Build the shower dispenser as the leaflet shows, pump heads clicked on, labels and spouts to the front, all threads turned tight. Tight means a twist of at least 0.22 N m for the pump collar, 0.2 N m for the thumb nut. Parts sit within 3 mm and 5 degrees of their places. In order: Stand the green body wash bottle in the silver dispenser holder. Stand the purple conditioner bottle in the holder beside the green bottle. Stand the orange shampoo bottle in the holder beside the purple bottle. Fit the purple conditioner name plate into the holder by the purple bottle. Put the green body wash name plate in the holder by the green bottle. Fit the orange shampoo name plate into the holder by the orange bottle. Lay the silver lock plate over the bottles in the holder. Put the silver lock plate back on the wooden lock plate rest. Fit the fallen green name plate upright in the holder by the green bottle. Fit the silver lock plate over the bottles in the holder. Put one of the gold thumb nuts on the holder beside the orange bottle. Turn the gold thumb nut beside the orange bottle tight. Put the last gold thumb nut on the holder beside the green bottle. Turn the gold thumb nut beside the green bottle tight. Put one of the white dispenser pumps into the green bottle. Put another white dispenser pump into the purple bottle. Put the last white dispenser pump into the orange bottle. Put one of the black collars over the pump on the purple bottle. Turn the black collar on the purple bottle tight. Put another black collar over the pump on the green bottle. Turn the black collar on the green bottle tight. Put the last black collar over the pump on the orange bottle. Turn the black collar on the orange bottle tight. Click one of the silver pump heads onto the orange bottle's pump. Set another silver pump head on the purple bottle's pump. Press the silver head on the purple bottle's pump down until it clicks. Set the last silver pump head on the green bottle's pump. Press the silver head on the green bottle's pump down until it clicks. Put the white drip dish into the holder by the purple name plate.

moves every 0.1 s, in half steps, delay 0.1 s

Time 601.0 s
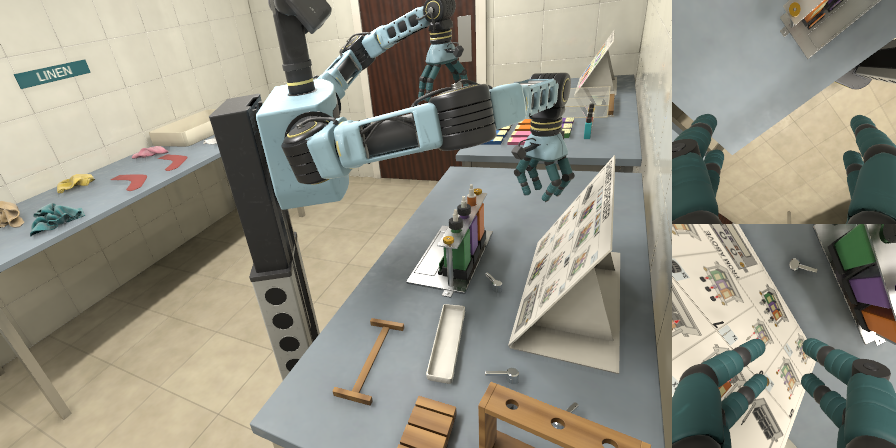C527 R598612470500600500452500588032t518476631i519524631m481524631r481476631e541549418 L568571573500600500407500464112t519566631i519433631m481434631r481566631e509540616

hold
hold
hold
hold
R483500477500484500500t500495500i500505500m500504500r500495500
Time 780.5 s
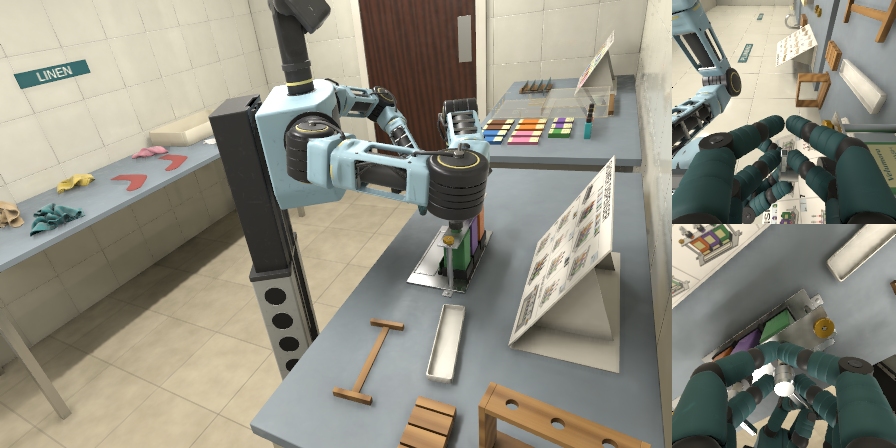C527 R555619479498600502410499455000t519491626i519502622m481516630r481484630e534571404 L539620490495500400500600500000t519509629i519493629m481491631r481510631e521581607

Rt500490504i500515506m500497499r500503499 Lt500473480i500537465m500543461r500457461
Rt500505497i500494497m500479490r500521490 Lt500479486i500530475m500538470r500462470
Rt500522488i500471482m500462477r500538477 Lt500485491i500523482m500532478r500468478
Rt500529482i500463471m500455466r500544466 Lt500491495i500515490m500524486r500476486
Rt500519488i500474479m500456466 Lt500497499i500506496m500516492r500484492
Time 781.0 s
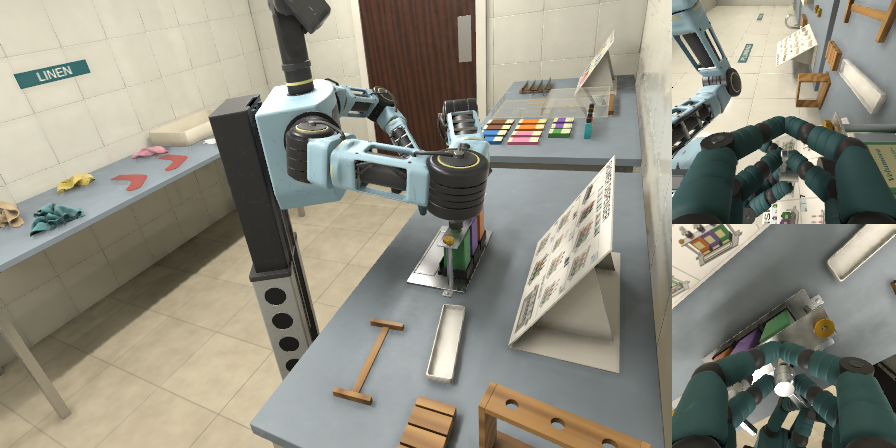C527 R555619479498600502410499456000t519492625i519502622m481516630r481485630e534571404 L539620490495500400500600500000t519506627i519496627m481492630r481509630e521581607

Rt500513492i500482487m500461474r500538474 Lt500504502i500497501m500506498r500494498
Rt500508497i500490494m500468482r500532482 Lt500505502i500494502m500504498r500496498
Rt500502500i500498499m500476489r500524489 Lr500496498
Rt500496502i500506503m500485494r500515494 Lt500496498i500506497m500513494r500487494
Rt500490504i500514506m500494498r500505498 Lt500482490i500526484m500531481r500470481
Rt500489504i500515506m500497499r500503499 Lt500472481i500538468m500542464r500458464
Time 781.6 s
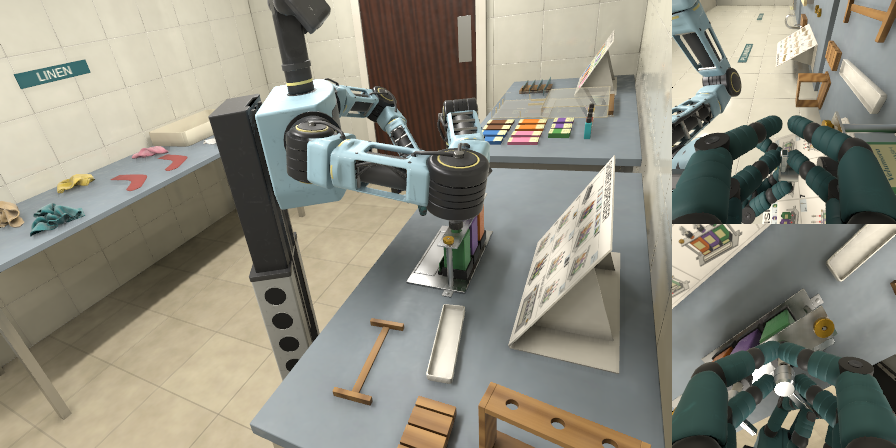C527 R555619479498600502410499456000t519490627i519503623m481516630r481484630e534571404 L539620490495500400500600500002t519510629i519492628m481491631r481510631e521581607

Rt500505498i500494497m500479491r500521491 Lt500477484i500532472m500541465r500459466
Rt500523488i500471481m500462476r500538477 Lt500483489i500525480m500535474r500465474
Rt500529482i500463471m500455466r500544466 Lt500489494i500518488m500528482r500472483
Rt500519487i500474479 Lt500495497i500509494m500520489r500480489
Rt500513492i500482487m500461473r500538474 Lt500501501i500500499m500511495r500489495
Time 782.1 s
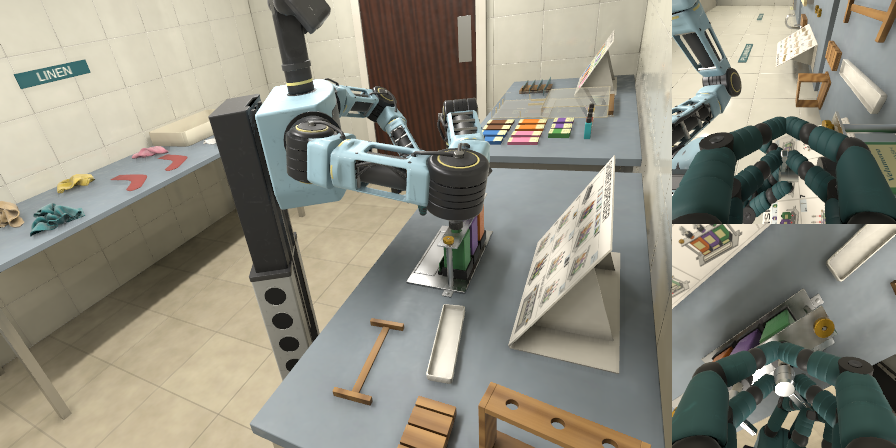C527 R555619479498600502410499456000t519493625i519501621m481516630r481485630e534571404 L539620490495500400500600500000t519507627i519496626m481492630r481509630e521581607

Rt500507496i500490494m500468481r500532482 Lt500505503i500493503m500504499r500496499
Rt500502499i500498499m500476488r500524488
Rt500496502i500506503m500485494r500515494
Rt500490504i500514506m500494498r500505498 Lt500488493i500517490m500524486r500476487
Rt500489504i500515506m500497499r500503499 Lt500475484i500534474m500539470r500462471
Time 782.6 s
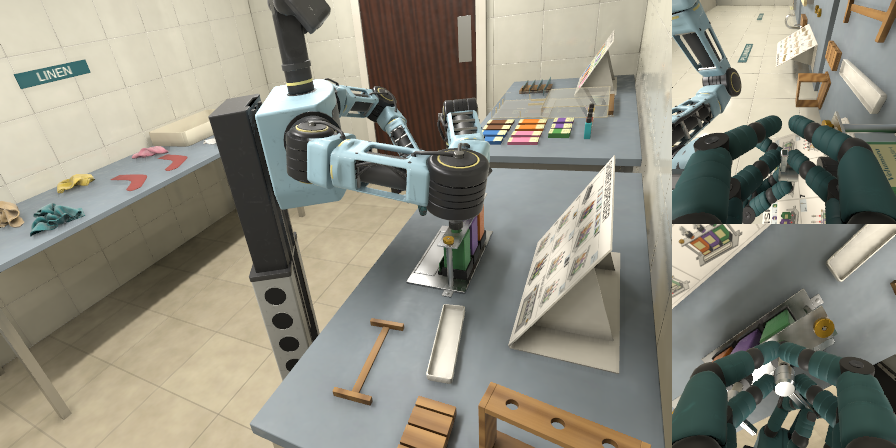C527 R555619479498600502410499456000t519489627i519504623m481516631r481484630e534571404 L539620490495500400500600500004t519511630i519491629m481491631r481510631e521581607

Rt500500501i500501501m500486494r500513495 Lt500473480i500536467m500543461r500457461
Rt500518491i500477487m500468482r500532482 Lt500481487i500527478m500538470r500462470
Rt500530482i500462471m500455466r500544467 Lt500487492i500520486m500531479r500469479
Rt500523485i500469476r500544466 Lt500493497i500512493m500523487r500477487
Rt500516490i500478484m500459470r500541470 Lt500499500i500503499m500515493r500485493
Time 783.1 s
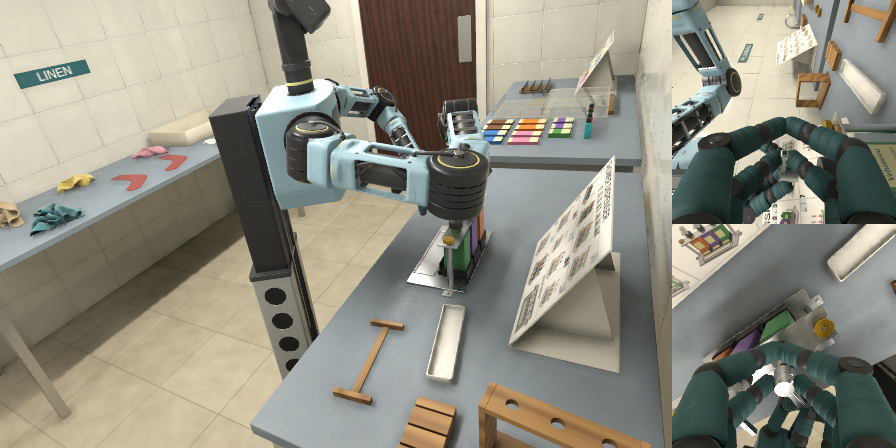C527 R555620479498600502410499456000t519492625i519501621m481515630r481485630e534571404 L539620490495500400500600500000t519507627i519496626m481492631r481509631e521581607

Rt500511495i500486492m500465479r500535479 Lt500505503i500493503m500506498r500495498
Rt500505498i500494497m500473486r500527486 Lt500506502i500492503m500504498r500496498
Rt500499501i500502501m500481492r500519492
Rt500493503i500510505m500490497r500509497 Lt500488494i500516491m500524487r500476487
Rt500489504i500515506m500497499r500503499 Lt500475485i500534475m500538471r500462471
Rt500499501i500503502m500486495r500513495 Lt500472481i500537467m500543461r500457462
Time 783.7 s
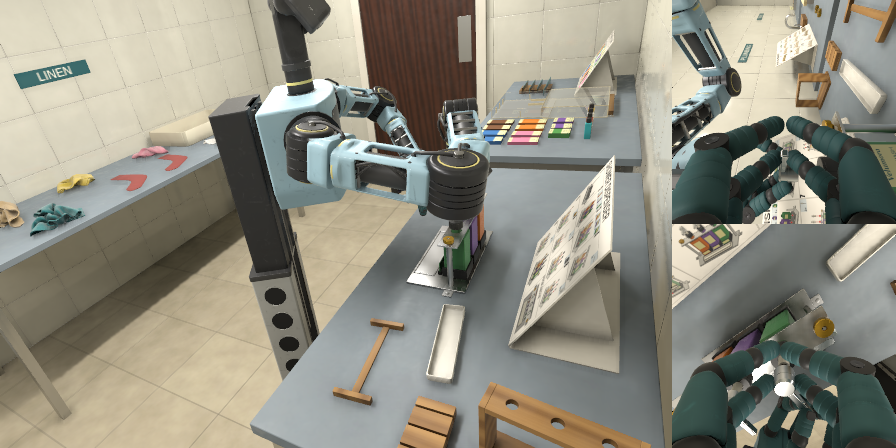C527 R555619479498600502410499455003t519488628i519507625m481517631r481484630e534571404 L539620490495500400500600500000t519507627i519496626m481492631r481509631e521581607

Rt500516492i500480488m500468482r500532483 Lt500478486i500530475m500540466r500460467
Rt500529482i500463471m500455466r500544466 Lt500484490i500523483m500534475r500466475
Rt500523485i500469475m500456465r500544466 Lt500490495i500515490m500527483r500473483
Rt500516490i500478483m500459470r500541470 Lt500496498i500507496m500519490r500481490
Rt500510494i500485490m500465478r500534478 Lt500502501i500498501m500510495r500490495
Rt500505498i500493496m500472485r500527486 Lt500506503i500492504m500504499r500496499
Rt500499501i500501501m500481492r500519492
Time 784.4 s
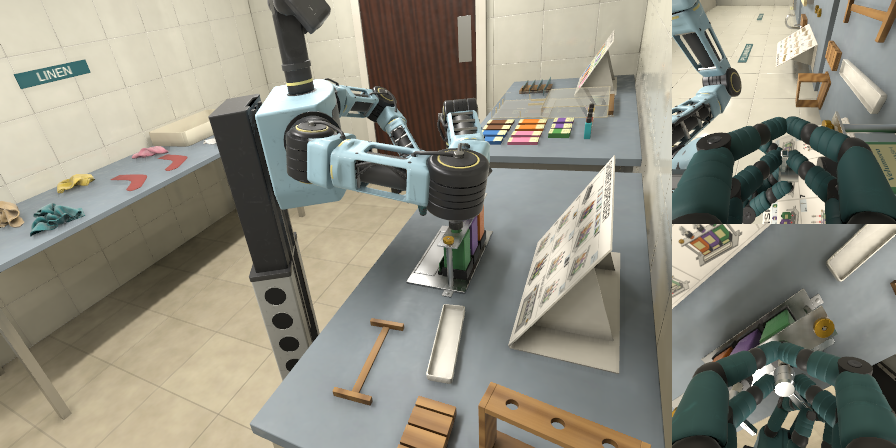C527 R555619479498600502410499456000t519492626i519502622m481516630r481485630e534571404 L539620490495500400500600500000t519508627i519495626m481491631r481509631e521581607

Rt500495502i500507503m500487495r500512495 Lt500496499i500505498m500515493r500486493
Rt500493503i500510505m500491497r500509497 Lt500481489i500526483m500532479r500468479
Rt500488504i500517506m500499499r500501499 Lt500471480i500539466m500543461r500457462
Rt500486503i500519505m500506500r500494500 Lt500476483i500532471m500542463r500458464
Rt500489502i500515503m500507500r500493500 Lt500483489i500525480m500536472r500464473
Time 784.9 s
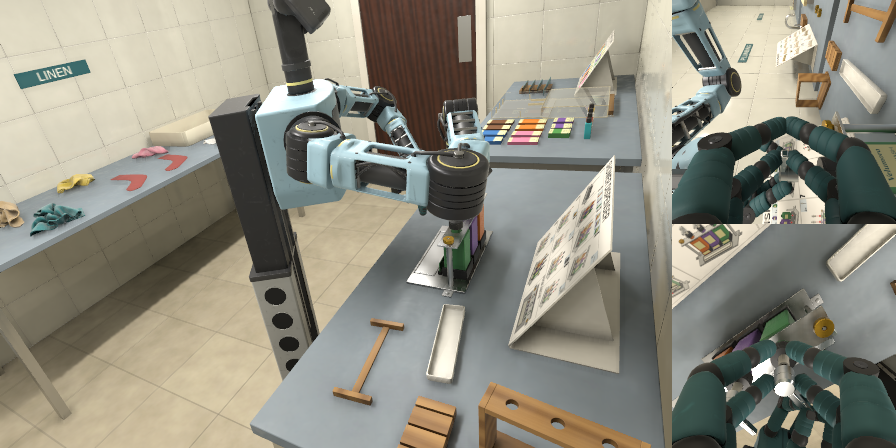C527 R555619479498600502410499456012t519484629i519512627m481517631r481483631e534571404 L539620490495500400500600500000t519506627i519497625m481492630r481509630e521581607

Rt500495501i500508502m500507500r500493501 Lt500488494i500518488m500529481r500471481
Rm500503500r500496500 Lt500494497i500510494m500522488r500478488
R498492500t500501500r500499500 Lt500500501i500501500m500513494r500487494
R498482500t500503499i500499500m500497500r500502500 Lt500506503i500492504m500504499r500496499
R498470500498500498500t500504499i500497500r500503500 Li500492503
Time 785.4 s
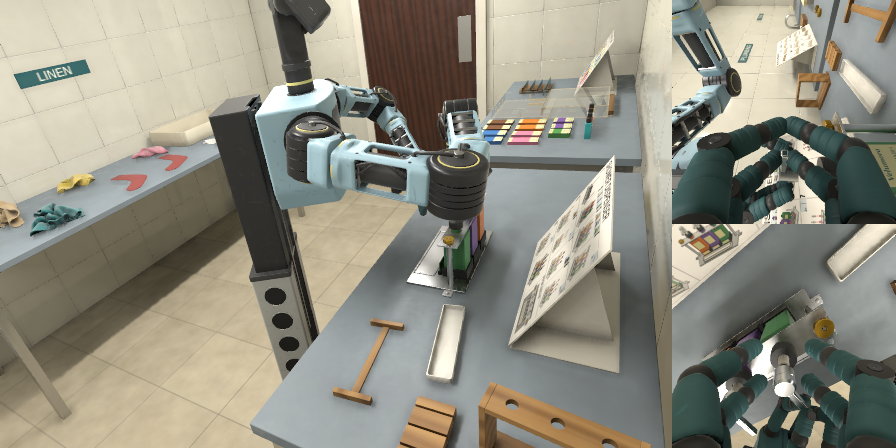C527 R555619479498600502410499456036t519474632i519526631m481524631r481476631e534571404 L539620490495500400500600500000t519507628i519496626m481492631r481509631e521581607

R498464498496500496500t500503500 Lt500502500i500498500m500509496r500491496
R498470498t500499500i500499500m500501500r500499500 Lt500485491i500520487m500527483r500473483
R498480500496500498500t500505499i500491498m500490498r500510498 Lt500473482i500536471m500541466r500459467
Rt500502500i500499500m500499500r500501500 Lt500475482i500534470m500543461r500457462
Rt500507498i500490497m500490497r500510497 Lt500481487i500527478m500539468r500461469
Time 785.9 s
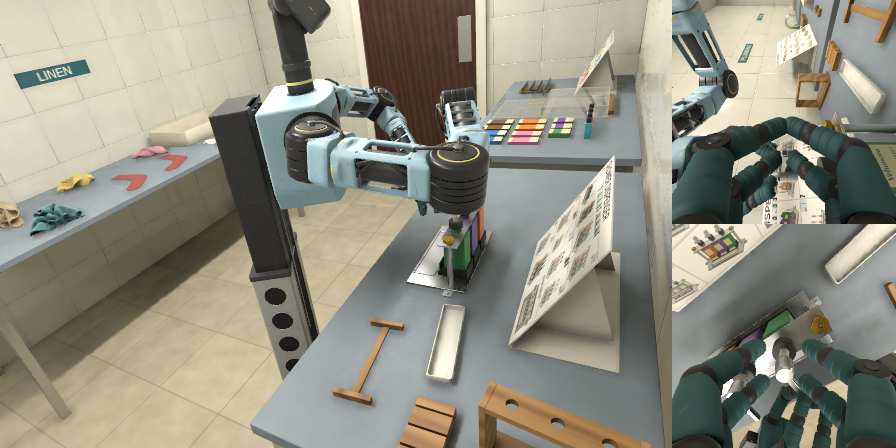C527 R555614479500600500410500456029t519478631i519522630m481520631r481480631e535568405 L539620490495500400500600500000t519506626i519497624m481492630r481509630e521581607

Rt500501501i500500501m500500501r500500501 Lt500486492i500520486m500533477r500467477
Rt500503501i500498501m500498501r500502501 Lt500492496i500512492m500526484r500475485
Rt500502501i500499502m500499502r500501502 Lt500498499i500504498m500518491r500483491
Rt500504500i500497501m500497501r500503501 Lt500504503i500495503m500508497r500492497
Rt500505500i500496500m500496500r500504500 Lt500506504i500491505m500504499r500496499
